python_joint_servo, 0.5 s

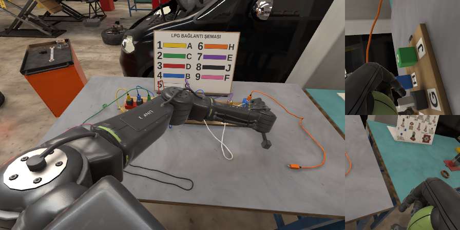R joints 103 81 -92 106 79 -64 41, 494 -396 1037, 3 17 -98, 98 -17 0, 12, tips 15 28 124, 15 66 125, 6 44 74, -10 40 66, -21 39 60. L joints 75 10 -96 60 15 -67 34, 698 120 872, 37 68 -63, -90 43 -6, 12, tips 15 -28 124, 15 -67 125, 6 -44 69, -10 -41 61, -22 -40 55. Torso joints 404. Base. Head 39 45. Camera 86 49 1375, 55 44 -71, 63 -78 0
right.servo_j([1.801, 1.407, -1.614, 1.845, 1.387, -1.119, 0.718])
right.gripper.move(0.012)
right.move_thumb(0.015, 0.028, 0.124)
right.move_index(0.015, 0.066, 0.125)
right.move_middle(0.006, 0.044, 0.074)
right.move_ring(-0.010, 0.040, 0.066)
right.move_little(-0.021, 0.039, 0.060)
left.servo_j([1.311, 0.172, -1.677, 1.052, 0.270, -1.165, 0.595])
left.gripper.move(0.012)
left.move_thumb(0.015, -0.028, 0.124)
left.move_index(0.015, -0.067, 0.125)
left.move_middle(0.006, -0.044, 0.069)
left.move_ring(-0.010, -0.041, 0.061)
left.move_little(-0.022, -0.040, 0.055)
torso.move(0.404)
base.move(0.000, 0.000, 0.000)
head.move(0.680, 0.790)

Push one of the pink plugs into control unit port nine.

right.servo_j([1.802, 1.407, -1.613, 1.845, 1.388, -1.121, 0.717])
right.move_index(0.014, 0.066, 0.125)
right.move_middle(0.006, 0.044, 0.075)
right.move_ring(-0.010, 0.041, 0.066)
right.move_little(-0.021, 0.039, 0.059)
left.servo_j([1.373, 0.151, -1.680, 1.141, 0.324, -1.272, 0.591])
left.move_index(0.015, -0.066, 0.125)
left.move_middle(0.006, -0.044, 0.073)
left.move_ring(-0.010, -0.041, 0.065)
left.move_little(-0.022, -0.040, 0.058)
